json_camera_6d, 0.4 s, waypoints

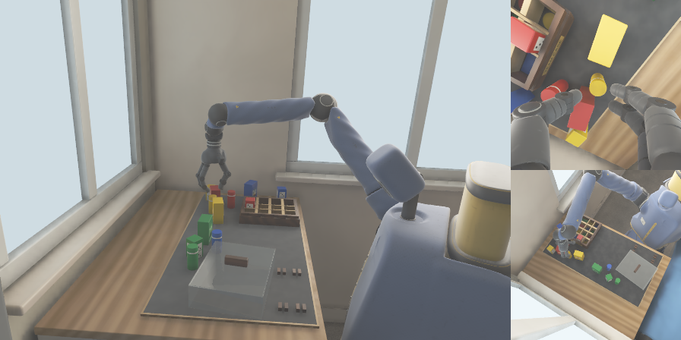R -184 71 1548, -4 95 30, -89 10 -45, 44, tips 0 -34 176, 15 33 178, -15 33 178. Base. Camera 672, 4 -95 -30
{"arm": {"position": [-0.184, 0.071, 1.548], "rotation": [0.457, 0.284, -0.843, -0.888, 0.099, -0.449], "gripper": 0.044, "thumb": [0.000, -0.034, 0.176], "index": [0.015, 0.033, 0.178], "middle": [-0.015, 0.033, 0.178]}, "base": [0.000, 0.000, 0.000]}

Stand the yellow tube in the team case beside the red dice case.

{"arm": {"position": [-0.186, 0.104, 1.555], "rotation": [0.458, 0.284, -0.842, -0.888, 0.099, -0.449], "gripper": 0.045, "thumb": [0.000, -0.034, 0.176], "index": [0.015, 0.032, 0.178], "middle": [-0.015, 0.033, 0.178]}, "base": [0.000, 0.000, 0.000]}
